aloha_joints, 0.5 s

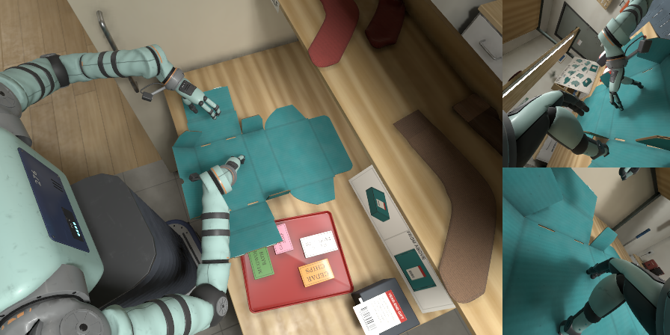R joints 33 16 -51 92 36 -74 53, 441 19 13, 3 1 -100, 85 52 3, 81, tips 13 -10 102, 18 89 104, 3 90 105. L joints 21 51 -22 113 89 -61 -8, 446 177 155, 22 -21 -95, -49 82 -29, 61, tips 13 -2 105, 18 -74 105, 3 -77 105. Torso joints 348. Base. Camera 281 -315 912, 23 33 -92, 85 -53 2
[0.367, 0.887, -0.384, 1.978, 1.549, -1.058, -0.140, 0.75, 0.013, -0.002, 0.105, 0.018, -0.074, 0.105, 0.003, -0.077, 0.105, 0.581, 0.284, -0.897, 1.607, 0.622, -1.298, 0.919, 1.00, 0.013, -0.010, 0.102, 0.018, 0.089, 0.104, 0.003, 0.090, 0.105, 0.348, 0.000, 0.000, 0.000]

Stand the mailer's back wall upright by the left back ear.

[0.544, 0.758, -0.412, 1.646, 1.880, -1.181, -0.697, 0.31, 0.013, -0.022, 0.105, 0.017, -0.058, 0.105, 0.003, -0.060, 0.106, 0.584, 0.280, -0.908, 1.571, 0.631, -1.273, 0.900, 0.89, 0.011, -0.006, 0.102, 0.018, 0.089, 0.104, 0.005, 0.079, 0.107, 0.347, 0.000, 0.000, 0.000]
